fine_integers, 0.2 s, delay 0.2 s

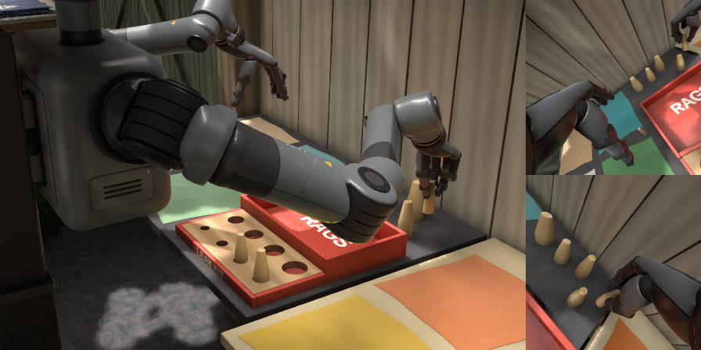R 713 -85 123, 0 1 -100, 96 27 1, 10, tips 16 32 123, 25 60 125, 6 58 125, -13 42 57. L 511 261 257, 0 0 -100, -100 0 0, 96, tips 17 13 122, 29 -106 123, 6 -107 125, -18 -107 121. Base. Camera -249 -1027 722, 47 79 -40, 86 -51 0
71323,-8474,12274,-19027,-24967,-134,997,1649,3226,12343,2466,5992,12482,560,5755,12480,-1348,4224,5744,51117,26130,25714,22196,-22211,-5,9600,1695,1270,12194,2906,-10599,12348,560,-10692,12459,-1799,-10702,12099,0,0,0

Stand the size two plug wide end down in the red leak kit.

64771,-5049,14428,-16455,-26727,-93,0,1749,4176,12044,2466,5492,12282,560,5255,12280,-1343,4276,5690,51062,26131,25755,22197,-22221,-2,9600,1695,1270,12194,2906,-10600,12348,560,-10692,12459,-1799,-10702,12099,0,-1,-1
